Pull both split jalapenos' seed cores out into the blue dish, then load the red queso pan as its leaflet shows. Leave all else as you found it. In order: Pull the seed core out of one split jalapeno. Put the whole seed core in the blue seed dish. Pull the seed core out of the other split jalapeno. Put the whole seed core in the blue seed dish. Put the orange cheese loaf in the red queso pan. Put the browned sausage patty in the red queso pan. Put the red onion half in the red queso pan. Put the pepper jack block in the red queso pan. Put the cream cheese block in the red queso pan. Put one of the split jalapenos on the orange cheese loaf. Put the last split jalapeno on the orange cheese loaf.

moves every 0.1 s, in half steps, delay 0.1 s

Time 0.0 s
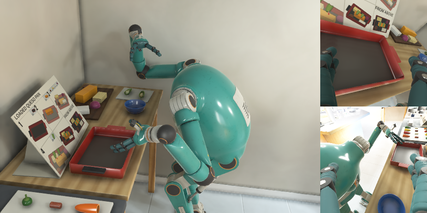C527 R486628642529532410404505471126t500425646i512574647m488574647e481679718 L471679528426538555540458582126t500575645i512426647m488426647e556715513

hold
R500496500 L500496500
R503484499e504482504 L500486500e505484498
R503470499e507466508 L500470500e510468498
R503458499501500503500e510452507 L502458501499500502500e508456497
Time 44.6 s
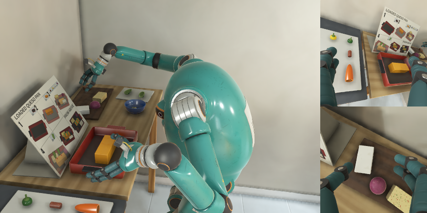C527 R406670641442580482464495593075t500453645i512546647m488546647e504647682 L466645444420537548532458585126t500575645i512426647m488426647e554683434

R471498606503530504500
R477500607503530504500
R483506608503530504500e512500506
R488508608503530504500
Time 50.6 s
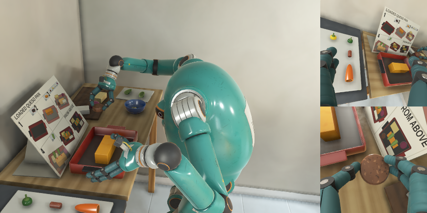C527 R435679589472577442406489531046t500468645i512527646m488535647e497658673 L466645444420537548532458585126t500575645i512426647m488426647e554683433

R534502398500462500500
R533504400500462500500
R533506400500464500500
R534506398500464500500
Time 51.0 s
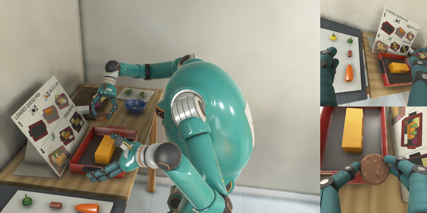C527 R442680567490576436401490503046t500468645i512527646m488535647e485661660 L466645444420537548532458585126t500575645i512426647m488426647e554683433

R534506398500462500500
R534506398500462500500
R534508398500464500500
R534510398500464500500
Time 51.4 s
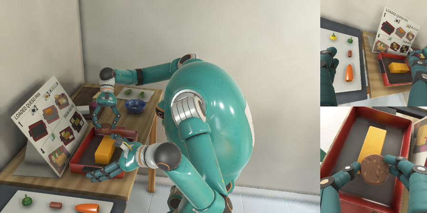C527 R450681545508577436404490476046t500468645i512527646m488535647e475662642 L466645444420537548532458585126t500575645i512426647m488426647e554683433

R534510398500464500500
R533510400500464500500
R533510404500464500500
R528512413499468502500
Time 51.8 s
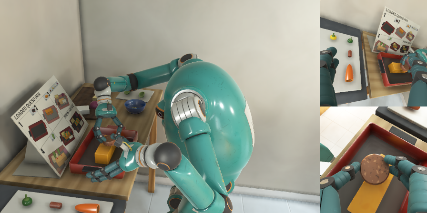C527 R458684523525577441414490450046t500468645i512527646m488535647e468660621 L466645444420537548532458585126t500575645i512426647m488426647e554683433

R523508433499476502500
R515504456500486500500
R506502479500494500500
hold
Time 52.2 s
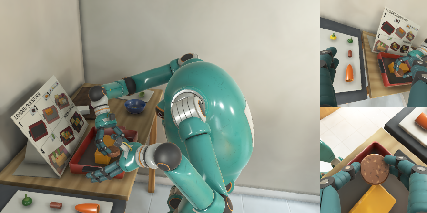C527 R462685510534577446423490437046t500468645i512527646m488535647e467659609 L466645444420537548532458585126t500575645i512426647m488426647e554683433

hold
hold
R503516499
R504534497
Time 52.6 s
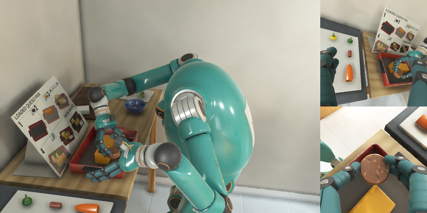C527 R462685510534576445423490437046t500468645i512527646m488535647e467659609 L466645444420537548532458585126t500575645i512426647m488426647e554683434

R504550497
R500556500e516534499
R500552500
R500538500
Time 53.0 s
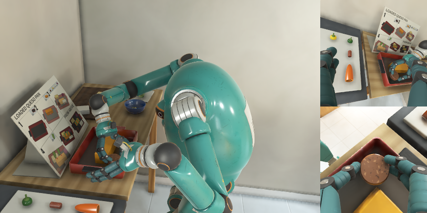C527 R463696510534576445423490437046t500468645i512527646m488535647e470666609 L466645444420537548532458585126t500575645i512426647m488426647e554683434

R500526500
R500518500
hold
hold
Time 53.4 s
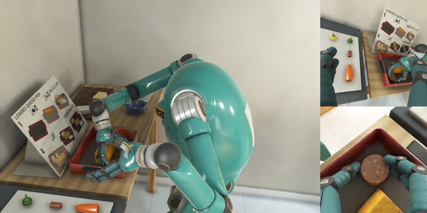C527 R463702509534576445423490437046t500468645i512527646m488535647e471668609 L466645444420537548532458585126t500575645i512426647m488426647e554683434

hold
R499500502t500503500m500495500
Rt500501500m500499500
R500500500t500499500i500502500m500502500
Rt500497500i500503500m500503500
Rt500496500i500505500m500503500
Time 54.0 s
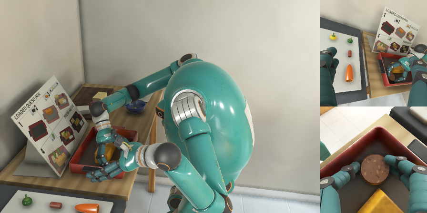C527 R463702510534576445423490437050t500466646i512528646m488538647e471668609 L466645444420537548532458585126t500575645i512426647m488426647e554683434

Rt500493500i500511501m500506500
Rm500504500
Rm500501500
Ri500504500
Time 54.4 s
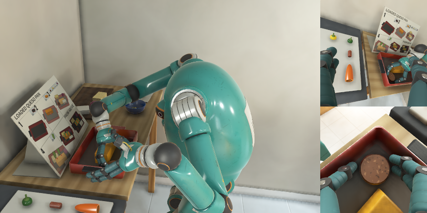C527 R463702510534576445423490437064t500459646i512539647m488541647e471668609 L466645444420537548532458585126t500575645i512426647m488426647e554683434

hold
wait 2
R500480500
R499456502
R499430506
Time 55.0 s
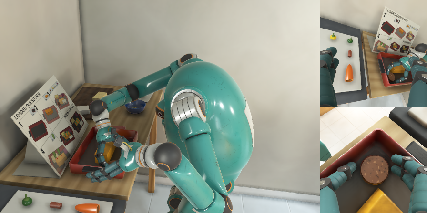C527 R463697510534577445423490437065t500459646i512540647m488541647e470665609 L466645444420537548532458585126t500575645i512426647m488426647e554683434

R496418516500504500500
R487430547500510500500
R477452580500518500500
R473468601501522498500
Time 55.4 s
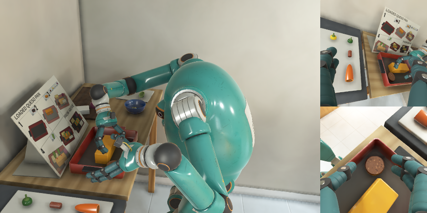C527 R460683519529577443418489443065t500459646i512540647m488541647e468660619 L466645444420537548532458585126t500575645i512426647m488426647e554683434

R471474606500524500500
R469478605502524501500
R469480605503522499500
R471482606501522498500
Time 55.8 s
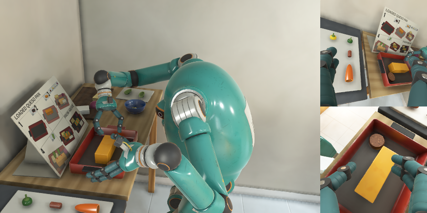C527 R453678542519577440410490459065t500459646i512540647m488541647e472658640 L466645444420537548532458585126t500575645i512426647m488426647e554683434

R471482606500524500500
R471484606502524501500
R469486605503524499500e544494572
R469490605503524499500e547494566
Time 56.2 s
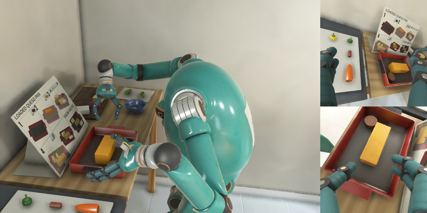C527 R447674565507578438404490476065t500459646i512540647m488541647e482657658 L466645444420537548532458585126t500575645i512426647m488426647e554683434

R469492605501524498500e550488566
R469492605500524500500
R469494605502524501500
R471496606502524501500
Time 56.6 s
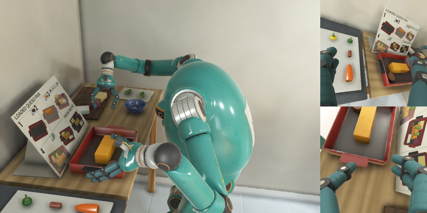C527 R440672588496578438401490494065t500459646i512540647m488541647e493654672 L466645444420537548532458585126t500575645i512426647m488426647e554683434

R471498606503524499500
R469500605503524499500
R468502607502524501500
R468504607500524500500
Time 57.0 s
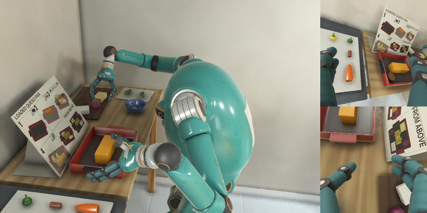C527 R433672611485579440401490511065t500459646i512540647m488541647e503650680 L466645444420537548532458585126t500575645i512426647m488426647e554683434

R469504605501524498500
R469506605503524499500
R469510605502524501500
R472512600502524501500
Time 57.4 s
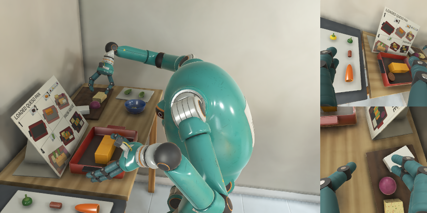C527 R427674634475579444405490529065t500459646i512540647m488541647e510648685 L466645444420537548532458585126t500575645i512426647m488426647e554683434

R473510592503522499500
R480508571503516499500
R485506546500512500500
R493504523
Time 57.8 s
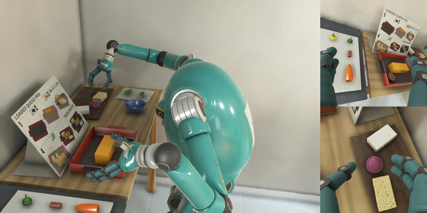C527 R422676650469580448409490540065t500459646i512540647m488541647e512646686 L466645444420537548532458585126t500575645i512426647m488426647e554683434

hold
hold
hold
R496518491t500495500i500505500m500504500
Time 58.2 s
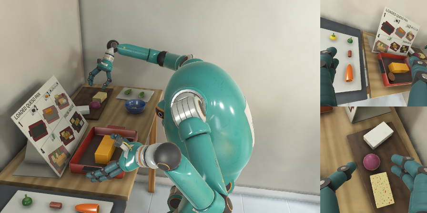C527 R422676651468580449409490541065t500459646i512540647m488541647e513646686 L466645444420537548532458585126t500575645i512426647m488426647e554683434

R493538483
R490560475
R487570473
R488574476
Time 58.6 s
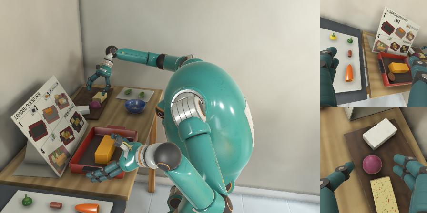C527 R420687646468580449409490541073t500454646i512545647m488545647e511652684 L466645444420537548532458585126t500575645i512426647m488426647e554683434

R488564483
R494552490
R497536496
R498518499
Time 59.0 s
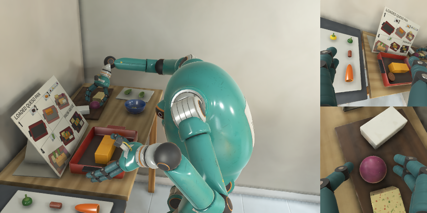C527 R418698644468580449409490541074t500454646i512545647m488545647e510658682 L466645444420537548532458585126t500575645i512426647m488426647e554683433

hold
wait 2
Rt500508500i500492500m500492500
Rt500512500i500488500m500489500
Rt500512500i500488500m500488500
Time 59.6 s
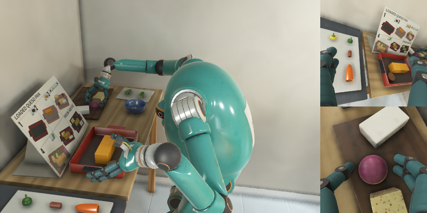C527 R418699644468580449409490541066t500458646i512541647m488541647e510658682 L466645444420537548532458585126t500575645i512426647m488426647e554683433

Rt500512500i500488500m500488500
Rt500505500i500497500m500496500
Rt500504499i500497499m500497499
Rt500506498i500497499m500494498
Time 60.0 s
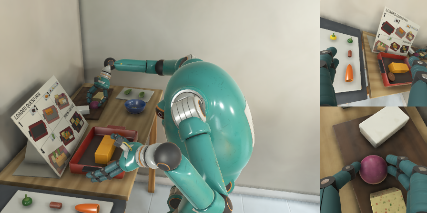C527 R418699644468580449409490541046t500468646i512530647m488533647e510658682 L466645444420537548532458585126t500575645i512426647m488426647e554683434

Rt500508498i500495499m500492498
R500490500
R502470501t500508498i500496499m500490498
R504448493500504500500
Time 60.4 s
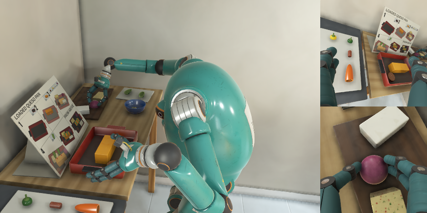C527 R418696644468580449409490541042t500470645i512526645m488533647e510657682 L466645444420537548532458585126t500575645i512426647m488426647e554683434

R505434480500510500500m500489498
R510438462500518500500i500498500
R515458440500528500500
R519474427500536500500
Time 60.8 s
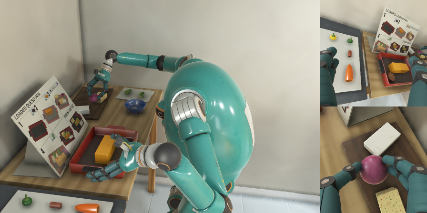C527 R420685636462580454416490553041t500470645i512523645m488533647e512651684 L466645444420537548532458585126t500575645i512426647m488426647e554683434

R521480423498538499500
R519484422498538499500
R518488424498538499500
R518490424498538499500
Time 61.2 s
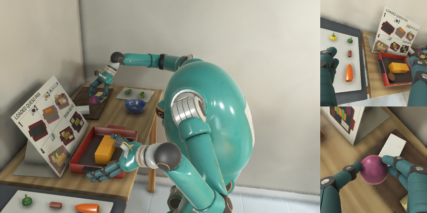C527 R424681620450580467434490574041t500470645i512523645m488533647e510650684 L466645444420537548532458585126t500575645i512426647m488426647e554683434

R518490424498538499500
R517492421500538500500
R517494421500538500500
R517498423497538501500
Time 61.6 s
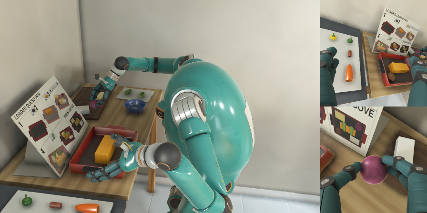C527 R427680603443580482457490590041t500470645i512523645m488533647e497655675 L466645444420537548532458585126t500575645i512426647m488426647e554683433

R518500424498538499500
R518502424500538500500
R517502423500538500500e421494408
R517506423498538499500e424472407
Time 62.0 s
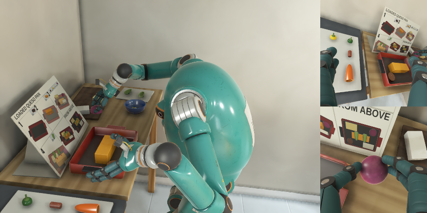C527 R431680587440580498483490598041t500470645i512523645m488533647e481658657 L466645444420537548532458585126t500575645i512426647m488426647e554683433

R517508423500538500500e430462404
R517510423500538500500e439464395
R517512423498538499500e448464391
R517516426499536497500e460468394
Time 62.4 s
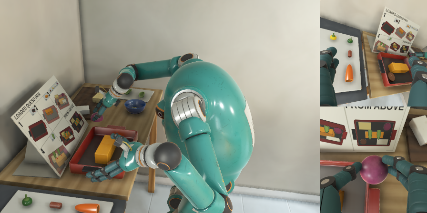C527 R434682571441580515512490599041t500470645i512523645m488533647e468650635 L466645444420537548532458585126t500575645i512426647m488426647e554683433

R516516429500534500500e469460397
R512512441500530500500e478458415
R510510458498522499500e486470439
R506506476498512499500e493484465
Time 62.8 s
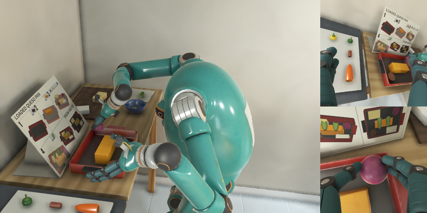C527 R437685559446580527533490594041t500470645i512523645m488533647e463643617 L466645444421537548532458585126t500575645i512426647m488426647e554683433

hold
hold
hold
hold
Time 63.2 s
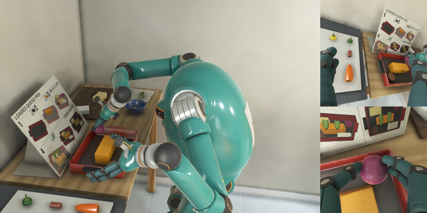C527 R437685558447580528535490593041t500470645i512523645m488533647e463642615 L466645444420537548532458585126t500575645i512426647m488426647e554683433

R503518499e500494500
R503536499e498488499
R500550500e497484496
R500558500e498484495
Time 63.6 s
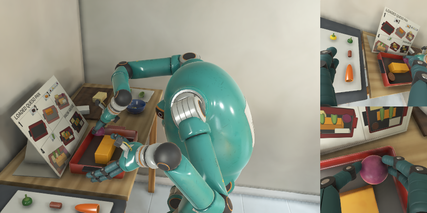C527 R438692558447580528535490593041t500470645i512523645m488533647e462640615 L466645444420537548532458585126t500575645i512426647m488426647e554683433

R500550500e498482490
R500540500e498484490
R500528500e497486492
R500518500e499490493
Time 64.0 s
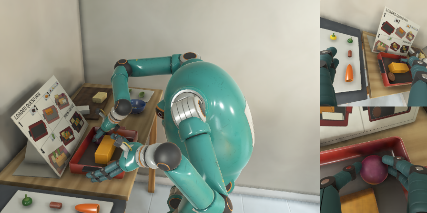C527 R438701558446580528535490593041t500470645i512523645m488533647e462636613 L466645444420537548532458585126t500575645i512426647m488426647e554683433

R500508500e500494496
hold
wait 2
R500500500
hold
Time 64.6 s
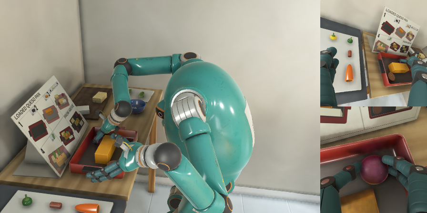C527 R438701558446580528535490593041t500470645i512523645m488533647e462635613 L466645444420537548532458585126t500575645i512426647m488426647e554683434

hold
hold
R500500500
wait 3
Rt500507499
Rt500503499m500495499
Rt500499500m500501500
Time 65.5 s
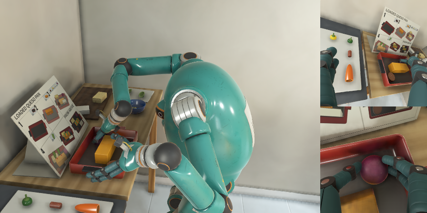C527 R438701558447580528534490593041t500470645i512523645m488532647e462635613 L466645444420537548532458585126t500575645i512426647m488426647e554683434

Rt500498500i500502500m500502500
Rt500497500i500503500m500503500
Rt500497500i500505500m500504500
Rt500493500i500513501m500507500
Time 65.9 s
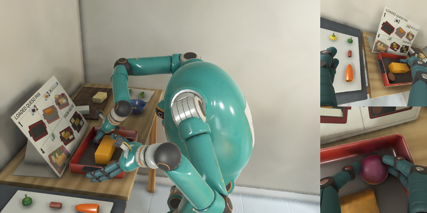C527 R438701558447580528534490593046t500467645i512525645m488535647e462635613 L466645444420537548532458585126t500575645i512426647m488426647e554683434

Rt500493500i500512501m500504500
Ri500510501
hold
hold
